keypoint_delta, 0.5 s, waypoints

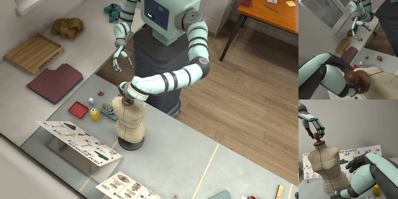R -93 861 737, 54 56 -63, -76 0 -66, 50, tips 13 8 105, 17 71 105, 3 70 105. L -68 782 505, 0 100 0, 68 0 -73, 36, tips 13 -15 104, 20 -63 105, 6 -63 105. Base. Camera 1263, 3 85 53, 100 -3 0

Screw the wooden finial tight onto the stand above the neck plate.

R501499500502502504496501498t500500500i500500500m500500500 L501499500516500513484499486t500500500i500500500m500500500 B500500499
